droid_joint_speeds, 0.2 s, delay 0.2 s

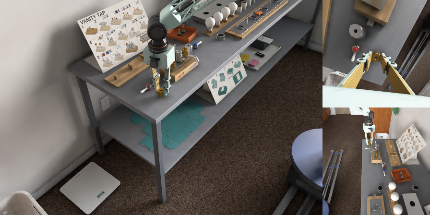R joints -41 63 65 0 52 -63, 779 661 842, 0 0 -100, -97 -24 0, 36. Torso joints 151. Base. Camera -37 1519 1842, 50 -52 -69, -75 -66 -5

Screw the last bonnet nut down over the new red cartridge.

[0.02, -0.20, -0.04, 0.01, 0.24, -0.18, 0.84, 0.000, 0.000, 0.000, 0.00]
